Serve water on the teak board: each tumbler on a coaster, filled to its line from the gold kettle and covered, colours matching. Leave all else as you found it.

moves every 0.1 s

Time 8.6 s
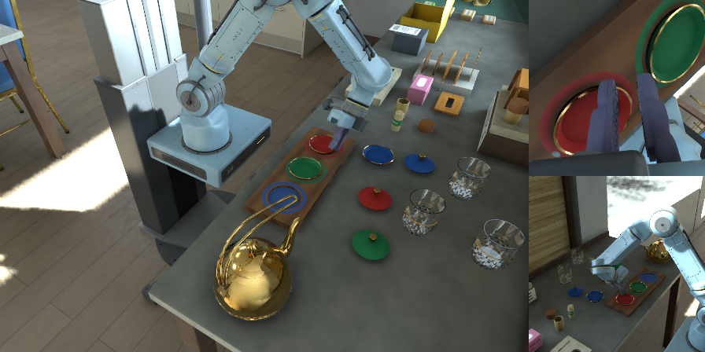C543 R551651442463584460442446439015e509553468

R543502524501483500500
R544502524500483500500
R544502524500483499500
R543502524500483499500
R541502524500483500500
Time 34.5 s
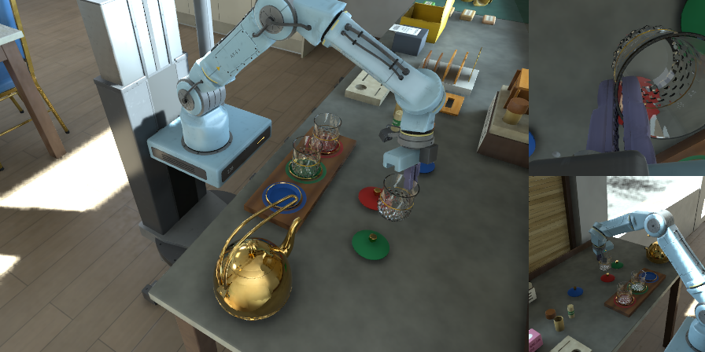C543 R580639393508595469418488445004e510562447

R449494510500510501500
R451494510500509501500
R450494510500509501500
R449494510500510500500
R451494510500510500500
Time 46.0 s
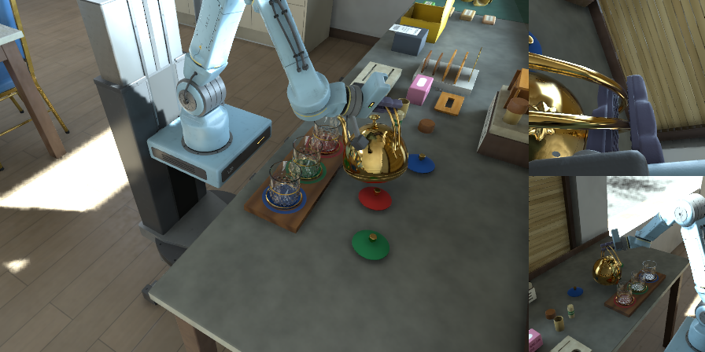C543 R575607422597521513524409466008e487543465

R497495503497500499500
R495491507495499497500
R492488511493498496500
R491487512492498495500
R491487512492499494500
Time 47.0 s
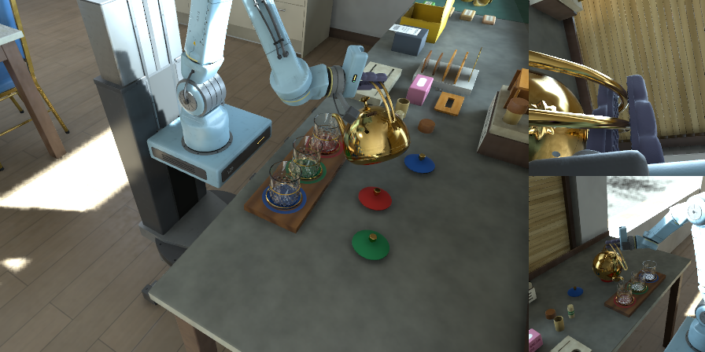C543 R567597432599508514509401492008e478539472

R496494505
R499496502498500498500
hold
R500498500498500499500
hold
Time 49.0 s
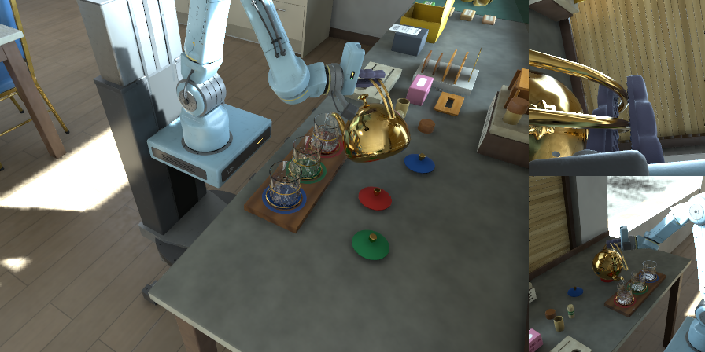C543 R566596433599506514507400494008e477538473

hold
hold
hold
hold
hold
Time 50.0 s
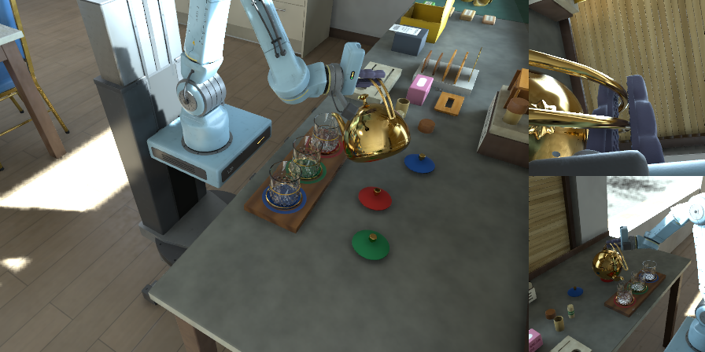C543 R566596433599506514507400494008e477538473

hold
hold
hold
hold
hold
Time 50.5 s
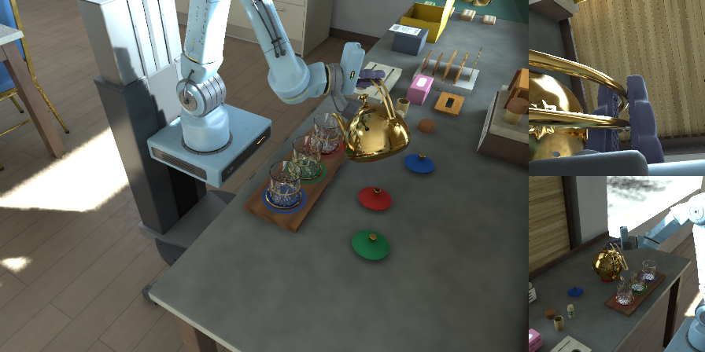C543 R566596433599506514507400494008e477538473

hold
hold
hold
hold
hold
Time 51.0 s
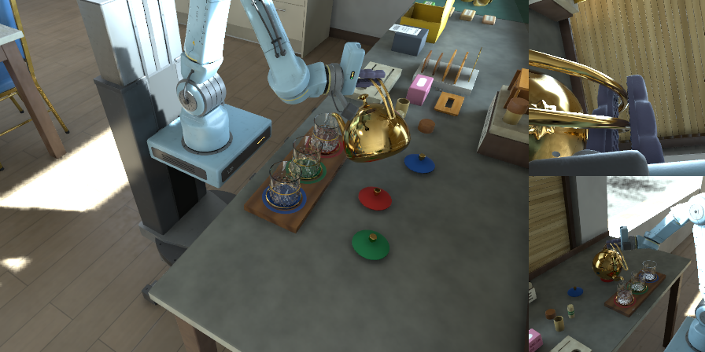C543 R566596433599506514507400494008e477538473

hold
R501500498500500500500
R502502496502500502500
R504504493504500503500
R505505492505500504500
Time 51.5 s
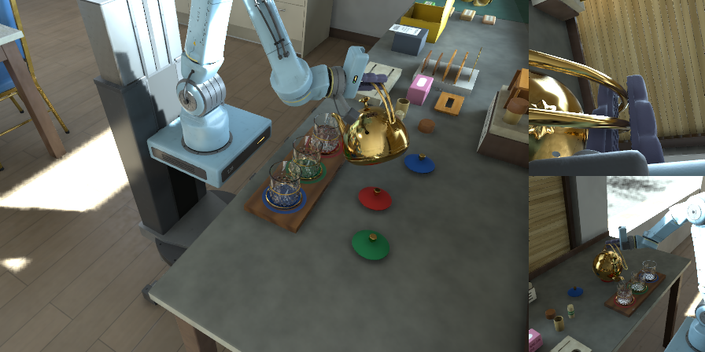C543 R568598431598510514511401489008e478539471

R505505493504500503500
R503503496503500502500
R501500498
hold
hold
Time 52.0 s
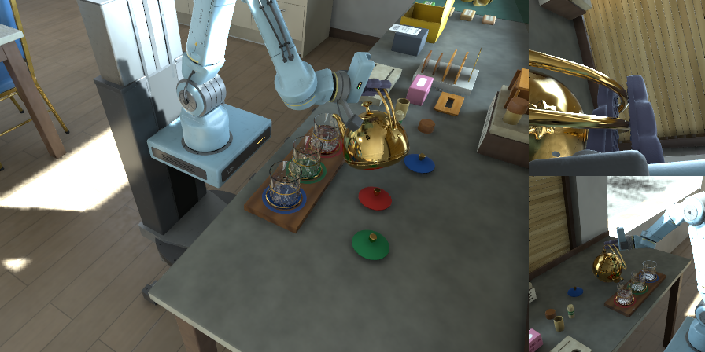C543 R569600429598512515514402484008e480540470

R499498500500500500500
hold
hold
hold
hold
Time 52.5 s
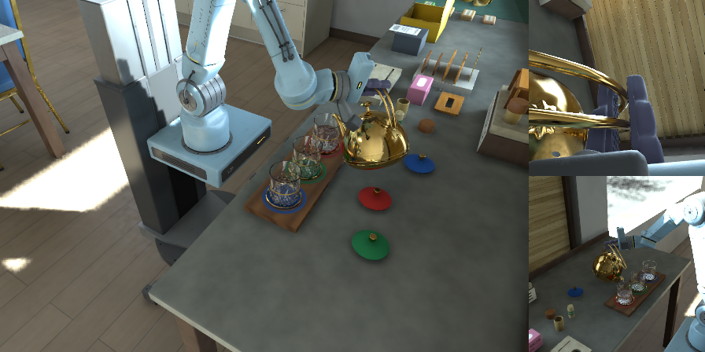C543 R569600429598512515515402484008e480540470

hold
hold
hold
hold
hold
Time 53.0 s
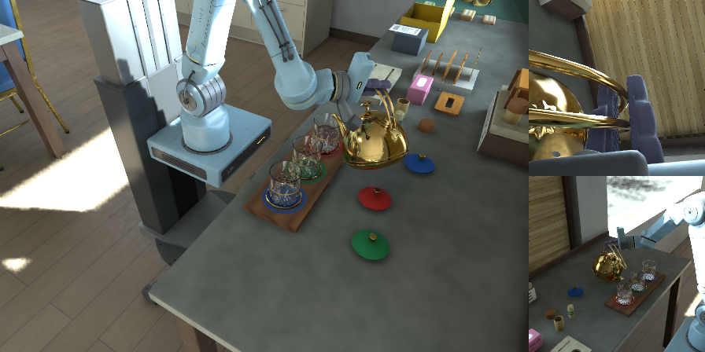C543 R569600429598512515515402484008e480540470

hold
hold
hold
hold
hold
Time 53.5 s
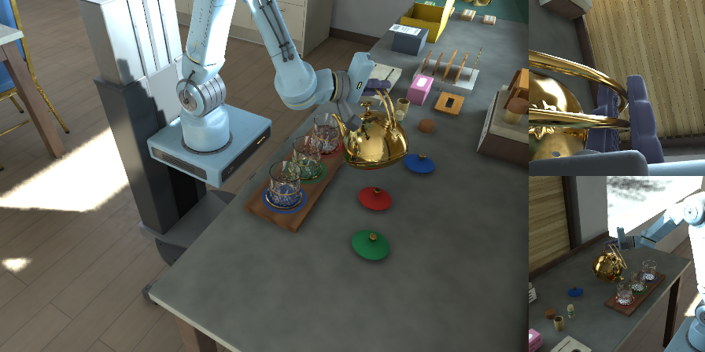C543 R569600429598512515515402484008e480540470

hold
hold
hold
hold
hold
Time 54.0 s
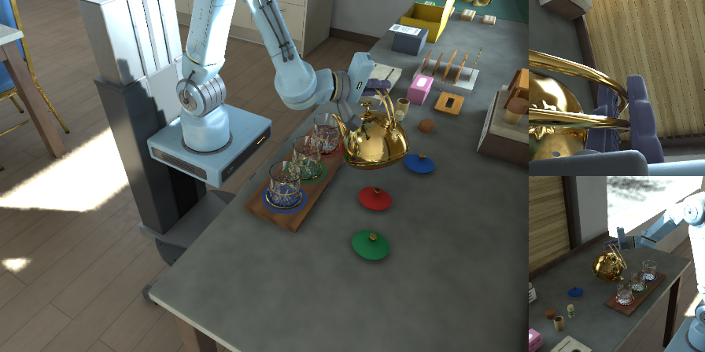C543 R569600429598512515515402484008e480540470

hold
hold
hold
hold
hold
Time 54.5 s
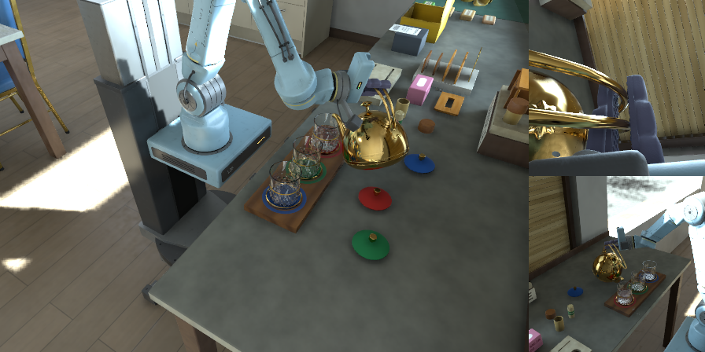C543 R569600429598512515515402484008e480540470

hold
hold
R499498499
R495498493499498500500
R491497485499496499500
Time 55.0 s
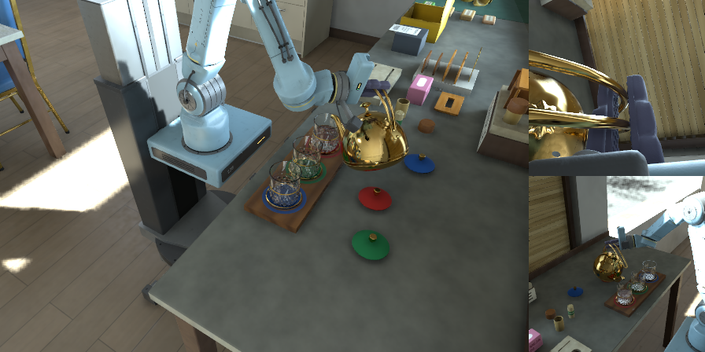C543 R568600427598512517515402484008e481540469

R486497475499495499500
R483496468499493499500
R480497464498491499500
R480496465497491498500
R481493479495495495500
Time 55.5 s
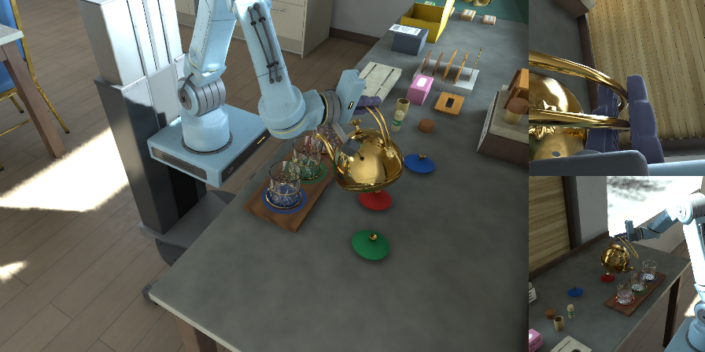C543 R558599409594511531515402489008e483545456

R485490497493498493500
R489490506494499493500
R493493505495499495500
R496495504497500497500
hold
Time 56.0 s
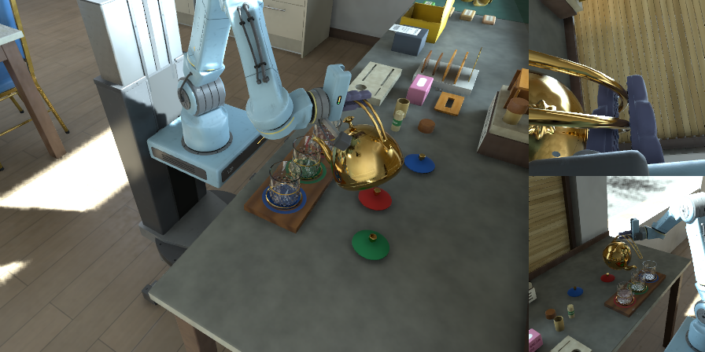C543 R554596411595505531507400496008e481544456

hold
hold
hold
hold
hold
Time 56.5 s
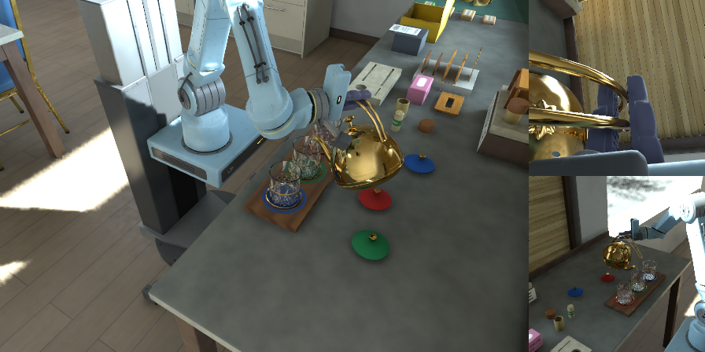C543 R554596411595505531507400496008e481544456

hold
hold
hold
hold
hold
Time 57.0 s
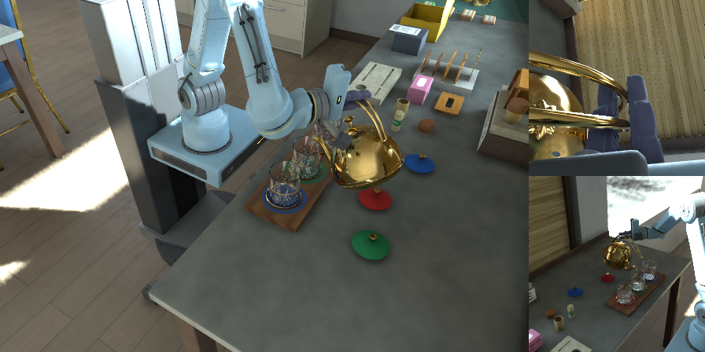C543 R554596411595505531507400496008e481544456

hold
hold
hold
hold
hold
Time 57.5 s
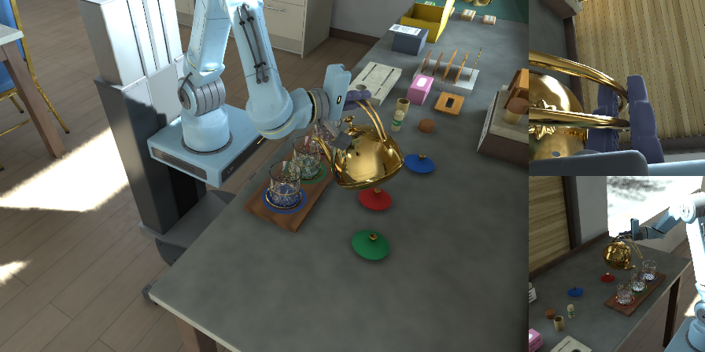C543 R554596411595505531507400496008e481544456

hold
hold
hold
hold
hold
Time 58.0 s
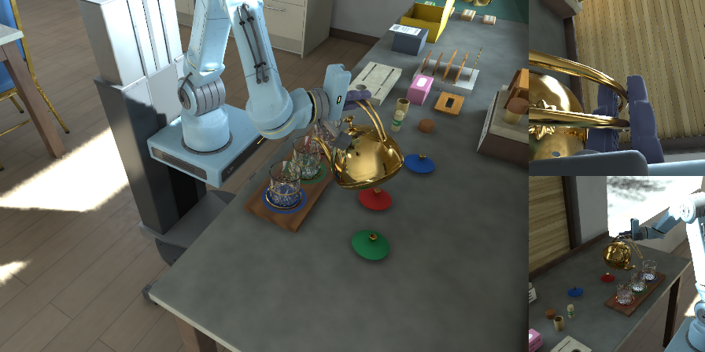C543 R554596411595505531507400496008e481544456

hold
hold
hold
hold
hold
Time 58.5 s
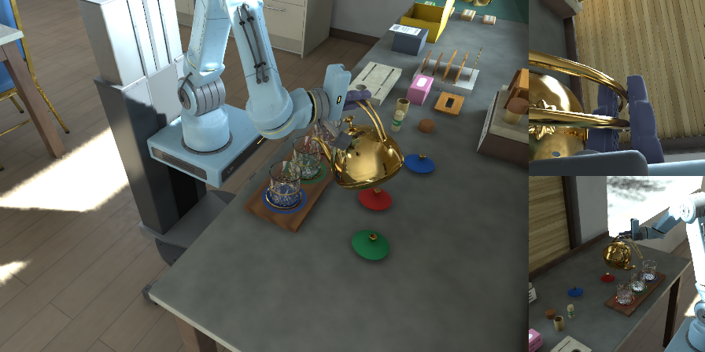C543 R554596411595505531507400496008e481544456

hold
hold
hold
hold
hold
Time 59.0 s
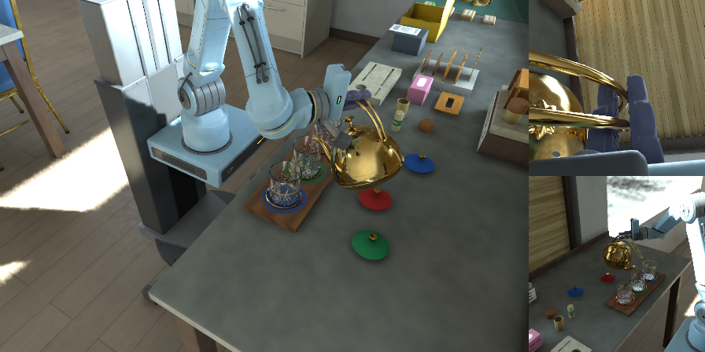C543 R554596411595505531507400496008e481544456

hold
hold
hold
hold
hold
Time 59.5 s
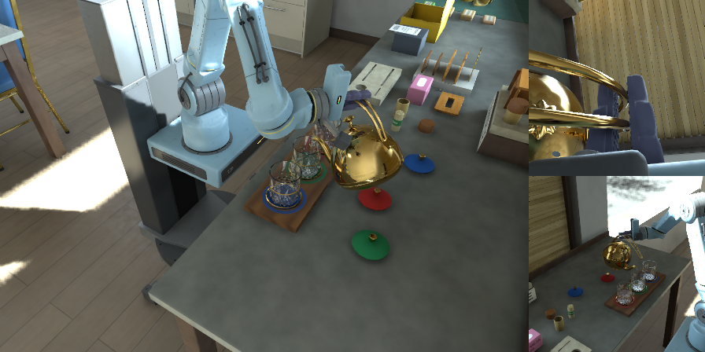C543 R554596411595505531507400496008e481544456

hold
hold
hold
hold
hold
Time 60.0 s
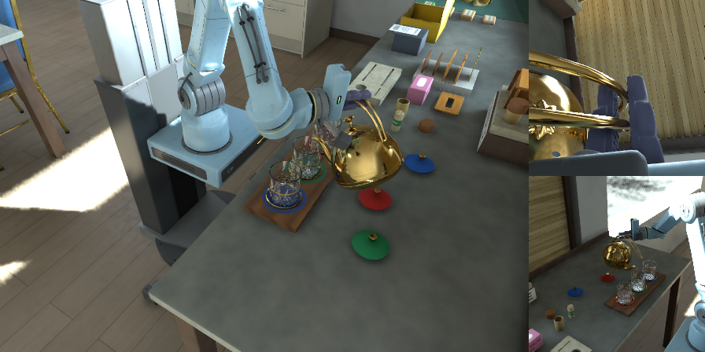C543 R554596411595505531507400496008e481544456

hold
hold
hold
hold
hold
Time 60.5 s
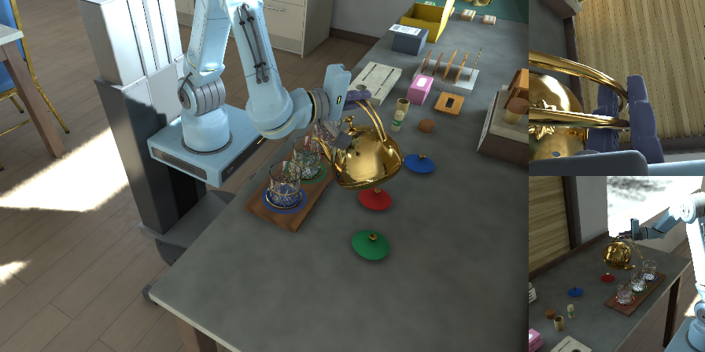C543 R554596411595505531507400496008e481544456

hold
hold
hold
hold
hold
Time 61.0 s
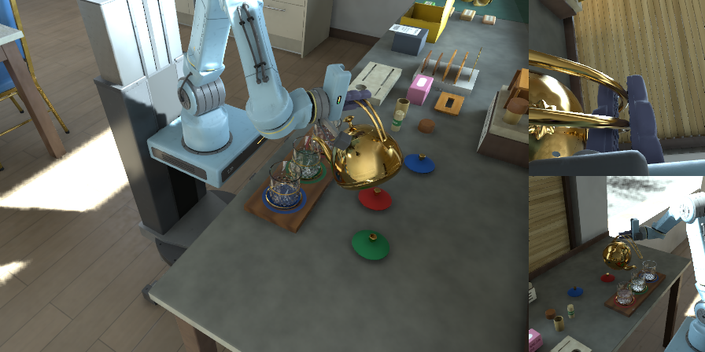C543 R554596411595505531507400496008e481544456

hold
hold
hold
hold
hold
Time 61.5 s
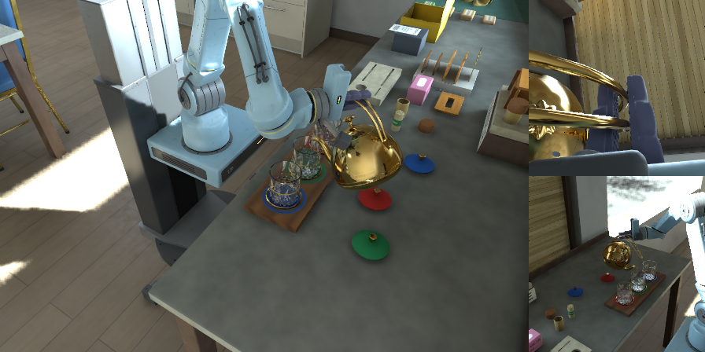C543 R554596411595505531507400496008e481544456

hold
hold
hold
hold
R500499500
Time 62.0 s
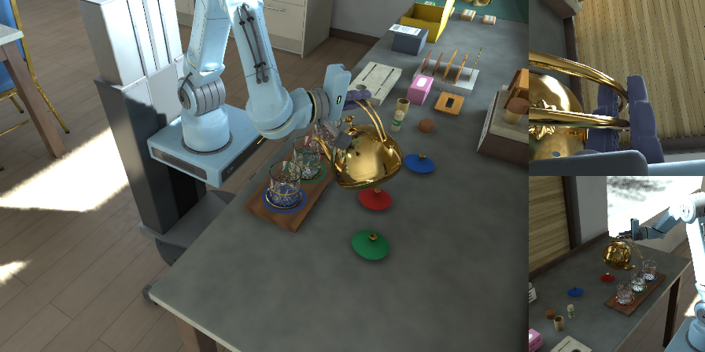C543 R554596411595505531507400496008e481544456

R501500499500500500500
R503502497501500502500
R505504495503500503500
R506505494504500504500
R505504495503500503500
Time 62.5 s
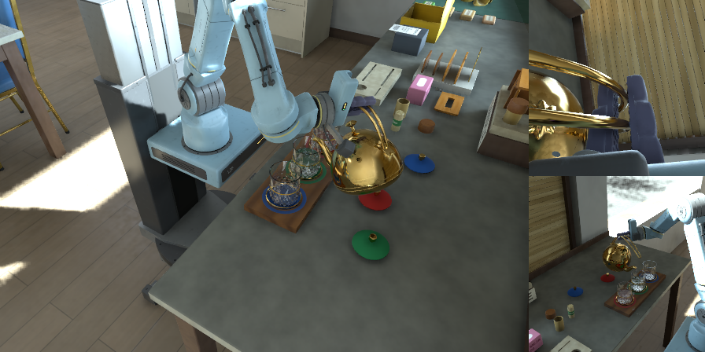C543 R556598409594509532513401490008e482545454

R503502497502500502500
hold
R500499500500500500500
R500498500
hold
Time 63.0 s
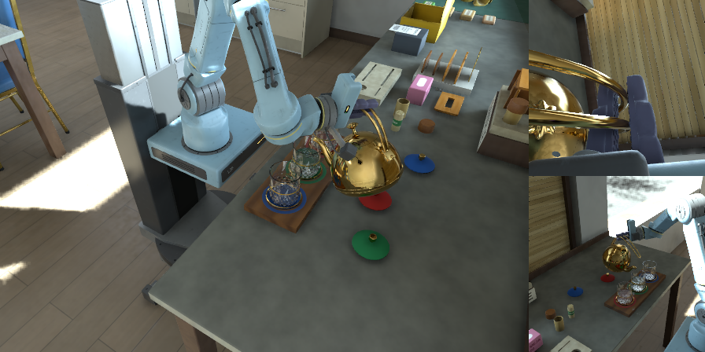C543 R557599408594510532515402489008e483546453

hold
R499498500500500500500
hold
hold
hold
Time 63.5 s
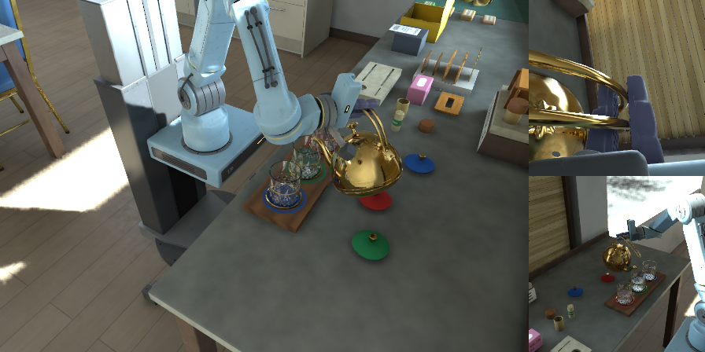C543 R557599408594510532515402488008e483546453

hold
hold
hold
hold
hold
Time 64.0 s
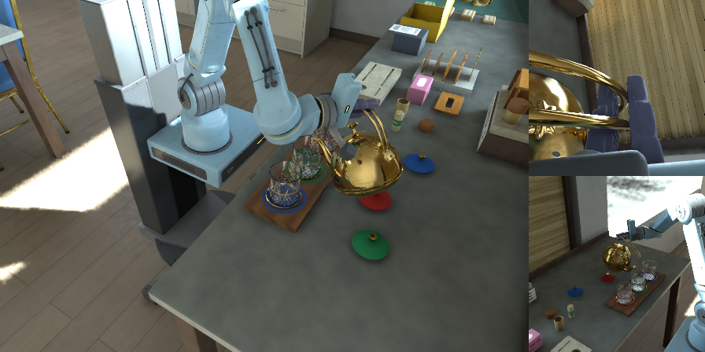C543 R557599408594510532515402488008e483546453

hold
hold
hold
hold
hold
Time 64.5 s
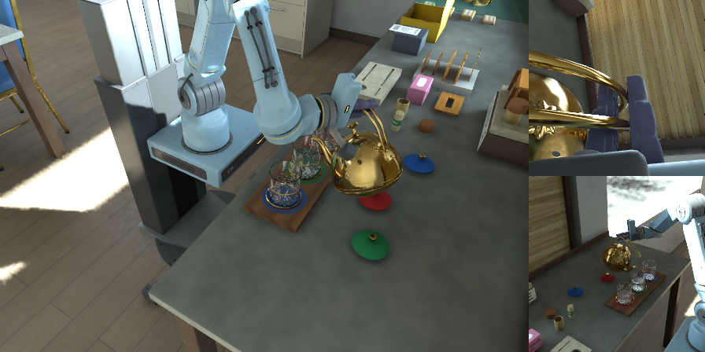C543 R557599408594510532515402488008e483546453

hold
hold
hold
R499498499
R496499492
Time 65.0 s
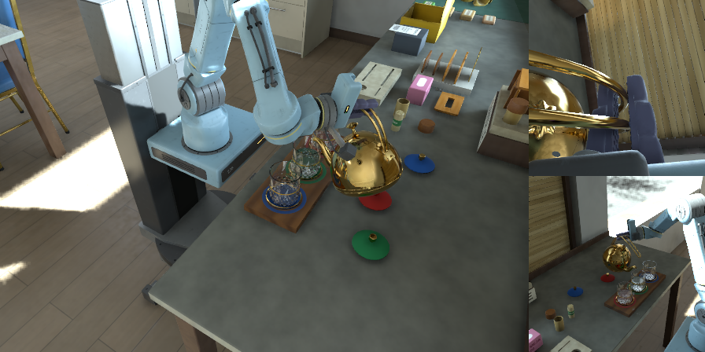C543 R557599408594510532515402488008e483546453

R491499484500501500500
R486499474
R482499468500501501500
R481500464501501501500
R481500466
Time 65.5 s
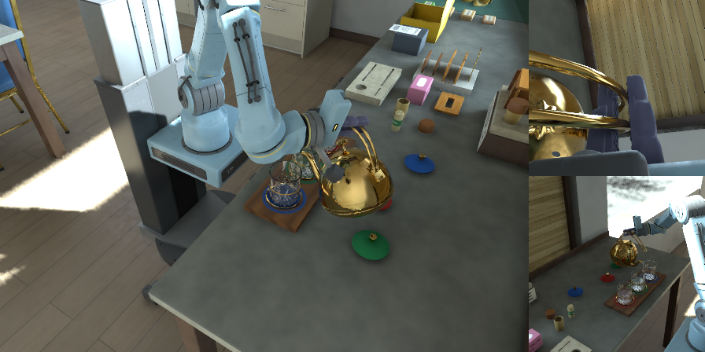C543 R549599392594512531517402486008e482550444

R482499468500502499500
R482497472499502499500
R485493487496501496500
R488490502493500493500e496497503
R489488511492500492500
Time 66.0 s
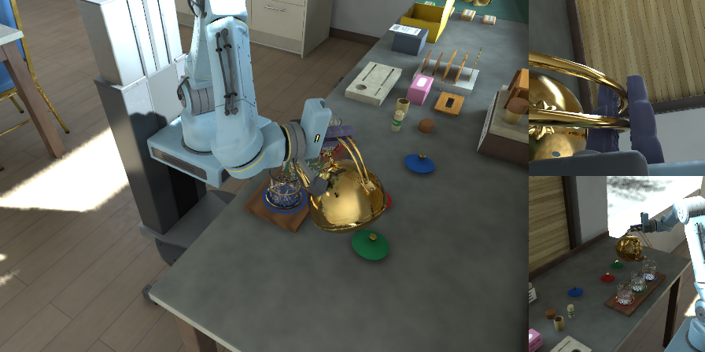C543 R541597384596507529509401492008e479552438

R489489511492500493500
R491490509493500493500
R494492507494500495500
R496495504497500497500
R498497502
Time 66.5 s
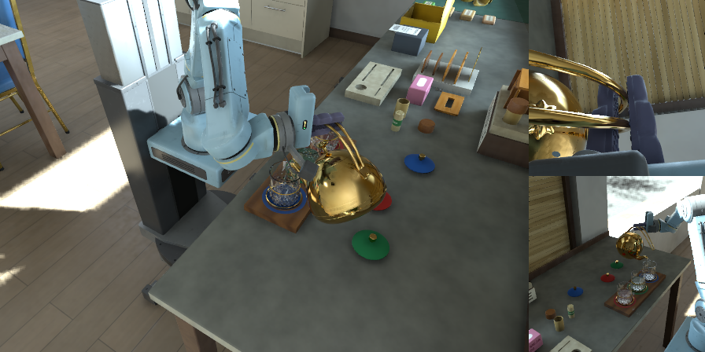C543 R537594388596501528501400501008e476549441

hold
hold
R500498500498500499500
hold
hold
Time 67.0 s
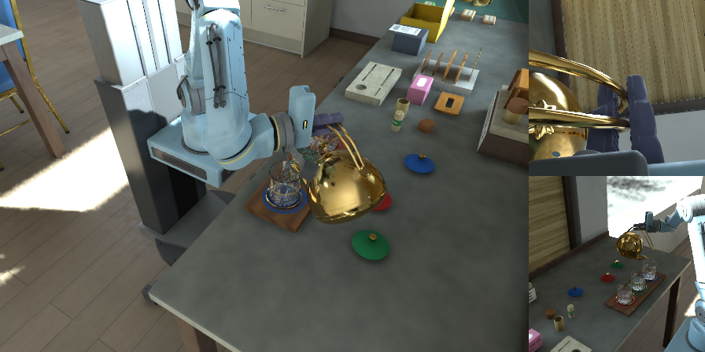C543 R537594388596501528501400502008e476549441

hold
hold
hold
hold
hold
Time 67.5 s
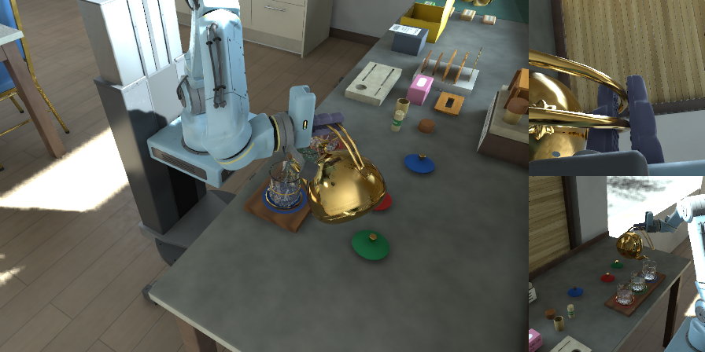C543 R537594388596501528501400501008e476549441

hold
hold
hold
hold
hold
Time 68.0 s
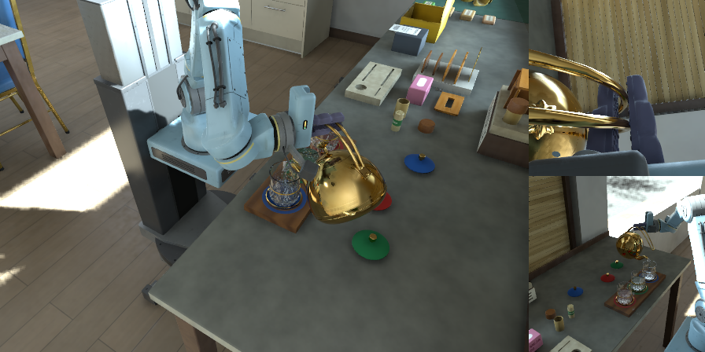C543 R537594388596501528501400501008e476549441

hold
hold
hold
hold
hold
